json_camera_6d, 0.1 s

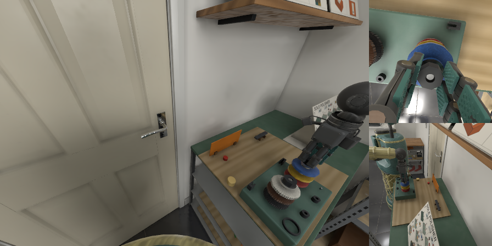R 465 128 449, 0 83 56, 93 -20 29, 31. Camera 561, 0 -83 -56
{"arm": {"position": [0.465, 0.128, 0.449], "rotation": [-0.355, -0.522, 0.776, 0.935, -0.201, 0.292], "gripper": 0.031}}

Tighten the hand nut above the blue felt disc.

{"arm": {"position": [0.465, 0.129, 0.448], "rotation": [0.080, -0.560, 0.824, 0.997, 0.041, -0.069], "gripper": 0.000}}
